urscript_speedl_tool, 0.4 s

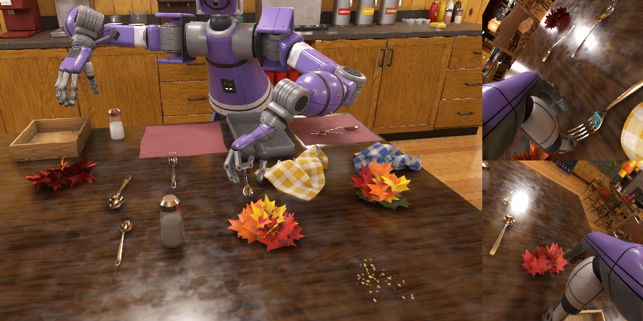R -456 308 1055, 0 100 0, -26 0 -97, 96, tips 15 -12 123, 21 106 124, 4 106 125, -13 107 122. L 17 447 819, 3 97 -26, 100 -1 7, 41, tips 15 -19 125, 24 -75 125, 6 -75 125, -10 -40 66. Base. Camera 1258, 0 44 90, 100 0 0

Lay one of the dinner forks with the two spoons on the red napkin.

speedl(in_tool([0.000, 0.000, 0.000, 0.00, 0.00, 0.00]), a=5) # right
rq_move(0) # right
set_thumb([0.000, 0.000, 0.000]) # right
set_index([0.000, 0.000, 0.000]) # right
set_middle([0.000, 0.000, 0.000]) # right
set_ring([0.000, 0.000, 0.000]) # right
speedl(in_tool([-0.003, -0.002, 0.007, 0.00, 0.00, 0.00]), a=5) # left
rq_move(147) # left
set_thumb([0.000, -0.003, 0.000]) # left
set_index([0.002, 0.003, -0.002]) # left
set_middle([0.000, 0.004, 0.000]) # left
set_ring([0.000, 0.000, 0.000]) # left
set_base([0.000, 0.000, 0.000])
